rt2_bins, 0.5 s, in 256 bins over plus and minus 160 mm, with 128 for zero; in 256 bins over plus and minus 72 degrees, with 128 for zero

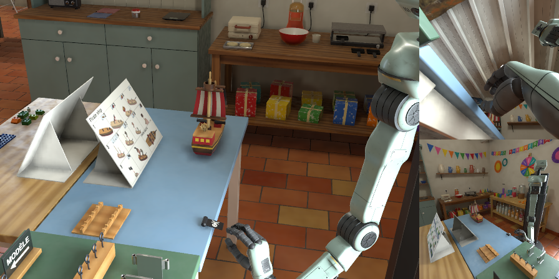R 519 -61 -12, 59 -80 15, -20 4 98, 28, tips 19 33 149, 31 80 150, 8 80 150, -13 48 80. Base. Camera 740 1159 963, -11 -89 -45, -99 11 1

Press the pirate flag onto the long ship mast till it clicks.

0 138 114 131 128 128 128 193 128 128 128 128 128 128 128 128 128 128 128 128 128 128 128
